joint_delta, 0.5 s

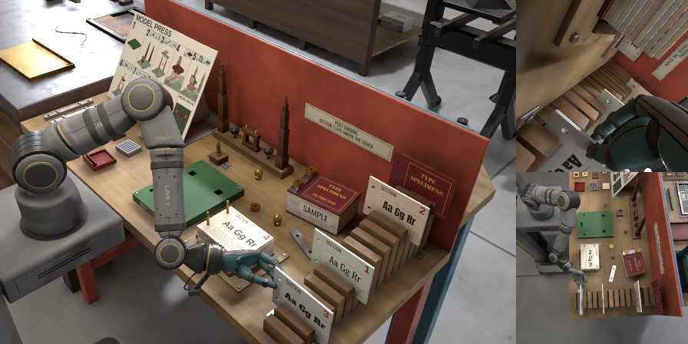R joints 23 60 -50 121 -11 -78 -41, 291 -476 958, 12 -98 -17, 99 12 0, 0, tips 13 35 104, 18 45 105, 1 46 105. Torso joints 593. Base. Camera -235 -948 1765, 56 57 -60, 72 -69 3

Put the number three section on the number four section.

R367331364594385600499501t505532481i498478488m503488493 B500500500
